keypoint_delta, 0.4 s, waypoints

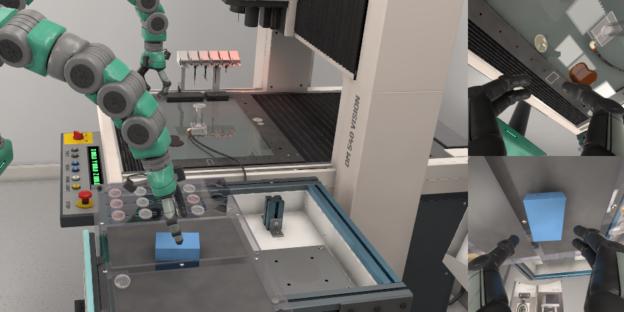R -75 680 1121, 31 95 2, -8 0 100, 86, tips 0 -52 145, 12 51 147, -12 51 147. L -225 655 1893, -1 100 -1, 82 0 -57, 44, tips 0 32 135, 12 -29 130, -12 -29 130. Camera 754, 3 41 91, 100 -7 0

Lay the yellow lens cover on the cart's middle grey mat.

R500500500499500505500500496t500500500i500500500m500500500 L513588548518499522490499483t500500495i500498501m500498501
